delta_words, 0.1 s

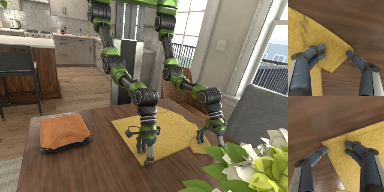R 55 448 444, -1 100 1, -31 -1 95, 43, tips 0 -30 145, 12 30 146, -12 30 146. L 355 447 540, -1 100 1, 53 1 -85, 53, tips 0 35 145, 12 -35 147, -12 -35 147. Base. Camera 465, 5 39 92, 99 -12 0

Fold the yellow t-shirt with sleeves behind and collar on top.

R left 1 down 3 away 2 tipaway 0 close 27t500518495i500486497m500486497 L left 2 down 3 away 3 tipaway 0 close 37t500476493i500519496m500519496
